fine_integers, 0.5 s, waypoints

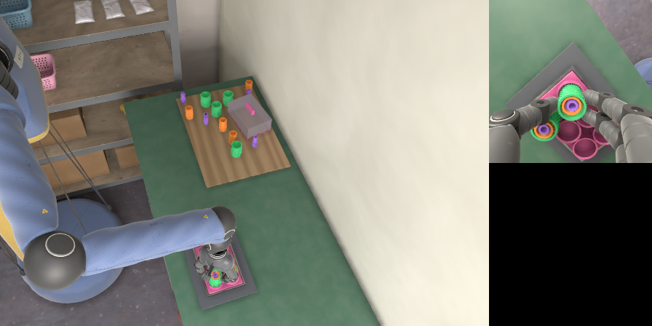R 538 -740 942, -2 0 -100, -67 74 1, 33, tips 0 -28 176, 15 27 178, -15 27 178. Camera 335 -1280 2363, 26 53 -81, 92 -38 5
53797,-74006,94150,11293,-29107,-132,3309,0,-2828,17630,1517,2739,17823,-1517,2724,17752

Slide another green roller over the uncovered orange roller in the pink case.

53804,-74050,93888,11492,-29040,-133,1897,0,-2475,17528,1517,2340,17721,-1517,2376,17646
